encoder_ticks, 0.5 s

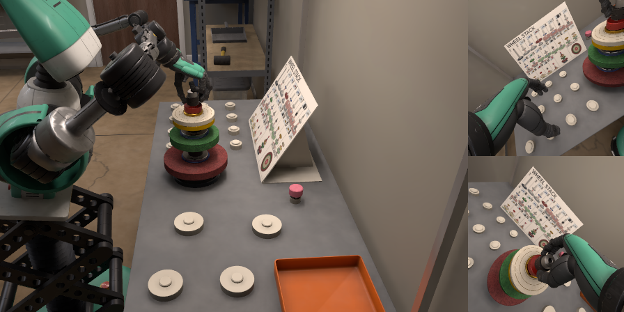R joints 145 19 -99 110 92 -78 86, 443 61 1048, 1 0 -100, 99 11 1, 33, tips 15 23 124, 24 70 126, 6 71 125, -9 41 64, -21 39 58. L joints 110 106 -76 125 106 -71 9, 407 352 999, -4 -16 -99, -97 26 0, 80, tips 15 1 124, 24 -94 125, 6 -95 125, -10 -40 66, -22 -39 59. Torso joints 168. Base. Camera 300 -1087 1574, 19 82 -53, 97 -22 0
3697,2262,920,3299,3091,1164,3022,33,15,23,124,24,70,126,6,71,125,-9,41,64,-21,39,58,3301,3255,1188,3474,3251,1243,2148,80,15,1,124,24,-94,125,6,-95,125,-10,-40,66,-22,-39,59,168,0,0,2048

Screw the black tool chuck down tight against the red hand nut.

3691,2263,923,3295,3095,1169,3010,13,19,57,112,22,54,121,5,56,119,-10,41,62,-21,39,56,3301,3255,1188,3472,3251,1243,2148,80,15,1,124,24,-94,125,6,-95,125,-10,-40,65,-21,-40,60,168,0,0,2048
